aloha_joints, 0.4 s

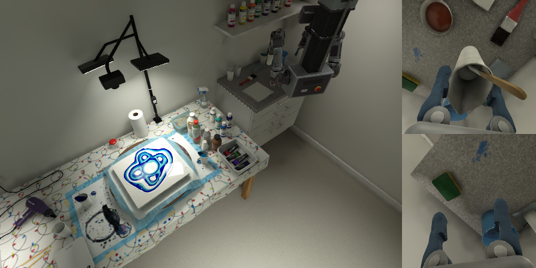R joints 156 9 35 97 45 -60 -10, 388 -141 334, 0 0 -100, 0 100 0, 72. L joints 159 6 31 93 41 -67 -57, 390 142 362, 0 0 -100, 73 69 0, 53. Torso joints 537. Base. Camera -1310 1036 1452, 64 -9 -76, -17 -98 -3
[2.783, 0.101, 0.545, 1.626, 0.719, -1.161, -0.996, 0.74, 2.717, 0.161, 0.619, 1.691, 0.783, -1.044, -0.175, 1.00, 0.537, 0.000, 0.000, 0.000]

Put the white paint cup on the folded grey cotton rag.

[2.784, 0.103, 0.545, 1.627, 0.719, -1.160, -0.996, 0.69, 2.716, 0.158, 0.618, 1.689, 0.784, -1.046, -0.176, 1.00, 0.537, 0.000, 0.001, -0.102]
